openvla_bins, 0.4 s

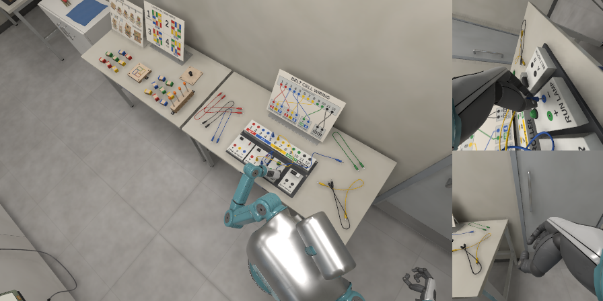R 785 522 1123, -27 -26 92, 85 -52 10, 9, tips 17 30 106, 18 64 108, 6 44 74. L 292 122 1539, 34 -15 93, -91 -29 29, 0, tips 16 -37 126, 16 -59 127, 6 -45 64. Base. Camera 2387, -13 -39 -91

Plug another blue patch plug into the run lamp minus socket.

128 128 128 128 128 128 24 128 128 128 128 128 128 128 128 128 129 129 131 128 128 128 0 128 128 128 128 128 128 128 128 128 128 128 128
